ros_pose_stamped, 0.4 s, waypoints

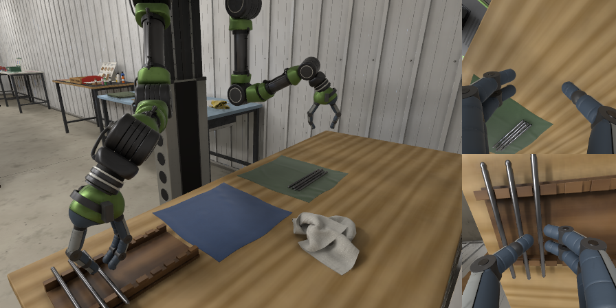R 502 -657 912, 0 -10 -100, 0 100 -10, 13, tips 0 -16 146, 12 15 147, -12 14 147. L 450 296 983, 0 0 -100, 82 57 0, 60, tips 0 39 146, 12 -38 147, -12 -38 147. Base. Camera 980 -808 1279, -65 68 -34, 73 69 -1
right_pose: {position: {x: 0.5019, y: -0.6570, z: 0.9117}, orientation: {x: 0.001, y: -0.999, z: 0.050, w: 0.001}}
right_gripper: {position: 0.0130}
right_thumb: {thumb_x: 0.0000, thumb_y: -0.0157, thumb_z: 0.1456}
right_index: {index_x: 0.0115, index_y: 0.0146, index_z: 0.1469}
right_middle: {middle_x: -0.0115, middle_y: 0.0142, middle_z: 0.1469}
left_pose: {position: {x: 0.4502, y: 0.2962, z: 0.9833}, orientation: {x: 0.462, y: 0.887, z: 0.002, w: 0.002}}
left_gripper: {position: 0.0598}
left_thumb: {thumb_x: 0.0000, thumb_y: 0.0390, thumb_z: 0.1457}
left_index: {index_x: 0.0115, index_y: -0.0379, index_z: 0.1468}
left_middle: {middle_x: -0.0115, middle_y: -0.0379, middle_z: 0.1468}
base: {forward: 0.0000, left: 0.0000, turn_left: 0.000}

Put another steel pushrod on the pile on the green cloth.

right_pose: {position: {x: 0.5008, y: -0.6577, z: 0.8889}, orientation: {x: -0.002, y: -0.999, z: 0.054, w: -0.001}}
right_gripper: {position: 0.0125}
right_thumb: {thumb_x: 0.0000, thumb_y: -0.0151, thumb_z: 0.1448}
right_index: {index_x: 0.0115, index_y: 0.0143, index_z: 0.1469}
right_middle: {middle_x: -0.0115, middle_y: 0.0143, middle_z: 0.1468}
left_pose: {position: {x: 0.4502, y: 0.2963, z: 0.9832}, orientation: {x: 0.462, y: 0.887, z: 0.001, w: 0.002}}
left_thumb: {thumb_x: 0.0000, thumb_y: 0.0392, thumb_z: 0.1457}
left_index: {index_x: 0.0115, index_y: -0.0378, index_z: 0.1469}
left_middle: {middle_x: -0.0115, middle_y: -0.0378, middle_z: 0.1469}
base: {forward: 0.0000, left: 0.0001, turn_left: 0.000}
